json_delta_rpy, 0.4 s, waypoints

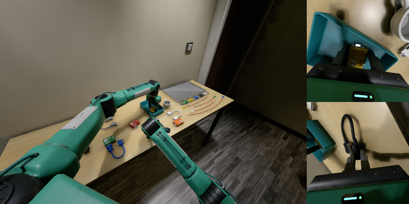R 561 199 30, 54 21 -82, -76 -30 -58, 14. L 782 259 25, -1 0 -100, -21 -98 0, 59. Camera 138 31 597, 75 27 -60, 34 -94 0

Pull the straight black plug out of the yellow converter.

{"right": {"position": {"x": -0.5, "y": 0.4, "z": 0.7}, "rotation": {"roll": -0.3, "pitch": 0.0, "yaw": 0.1}, "grip": 0.00}, "left": {"position": {"x": 0.1, "y": -0.3, "z": 2.0}, "rotation": {"roll": -0.2, "pitch": 0.2, "yaw": 0.5}}}
